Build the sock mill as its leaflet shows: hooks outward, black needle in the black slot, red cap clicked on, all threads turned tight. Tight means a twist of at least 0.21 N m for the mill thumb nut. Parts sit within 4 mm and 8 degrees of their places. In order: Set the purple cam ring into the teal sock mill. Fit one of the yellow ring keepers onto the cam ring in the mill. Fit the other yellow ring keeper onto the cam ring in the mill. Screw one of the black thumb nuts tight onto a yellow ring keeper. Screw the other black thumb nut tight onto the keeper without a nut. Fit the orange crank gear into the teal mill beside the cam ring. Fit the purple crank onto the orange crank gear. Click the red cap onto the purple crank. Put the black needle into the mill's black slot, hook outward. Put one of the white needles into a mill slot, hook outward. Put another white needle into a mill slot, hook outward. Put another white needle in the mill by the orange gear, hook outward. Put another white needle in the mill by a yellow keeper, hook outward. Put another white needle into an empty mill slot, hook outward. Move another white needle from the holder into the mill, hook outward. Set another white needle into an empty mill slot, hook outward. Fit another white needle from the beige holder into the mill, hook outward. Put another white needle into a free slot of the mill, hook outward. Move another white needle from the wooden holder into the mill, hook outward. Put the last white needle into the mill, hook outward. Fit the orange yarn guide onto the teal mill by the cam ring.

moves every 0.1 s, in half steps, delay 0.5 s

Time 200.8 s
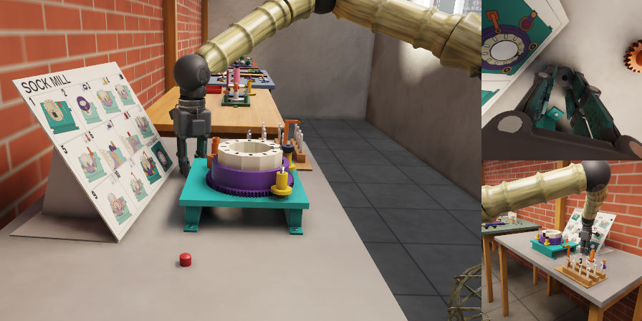C517 R469576491499600499592501540025e555467559

R524394470500474500500e523456504
R536392454501460498500e522454498
R544406440501450498500e517460494
R549424431501444498500e511470493
R552442428500440500500
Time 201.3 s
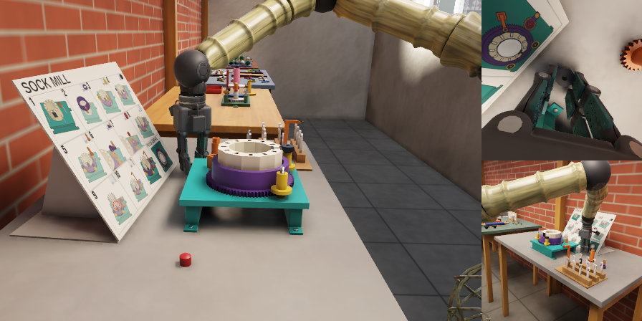C517 R470569490499600499590501543025e558464560

R552452428498438499500
R552464428499438497500
R552472428499440497500e493492484
R552478428500440500500e490498485
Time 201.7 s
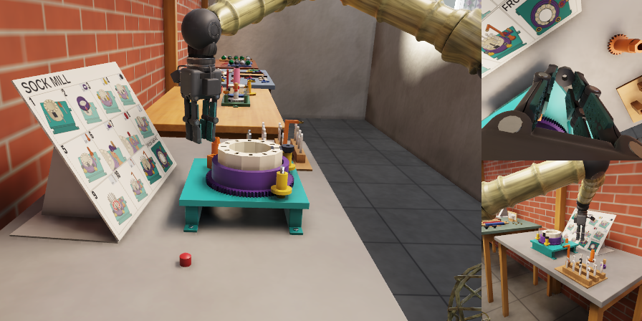C517 R478548480499600500573501568025e562455560

R551482430498440499500e488498484
R551486430498440499500e484498479
R552492428498440499500e482500476
R551498430500440500500e479502472
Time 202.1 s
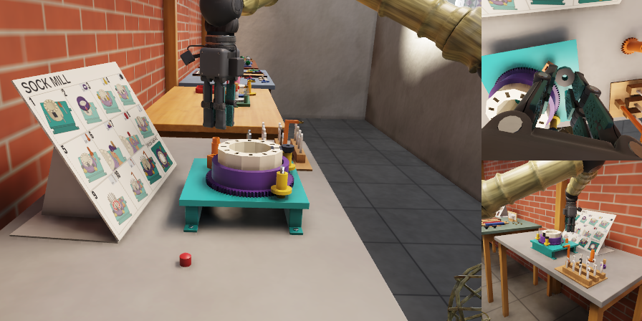C517 R489538465499600499535501594025e562451556

R554502429500440500500e477504468
R551506430498440499500e473508466
R550514432498442499500e471512465
R547524437498446499500e470516464
